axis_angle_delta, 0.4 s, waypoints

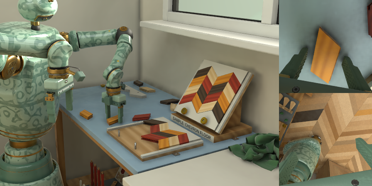R 417 -382 215, 0 0 -100, 0 -100 0, 110. L 418 114 16, 1 0 -100, 91 -41 1, 66. Base. Camera 983 -1420 628, -27 92 -29, 96 28 0

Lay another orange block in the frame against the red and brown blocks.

right position: 0.0 0.0 0.0
left position: 0.0 0.0 -0.2; rotation: -0.45 -0.88 0.16 0.1; gripper: 3.0
base: 0.0 0.0 0.0
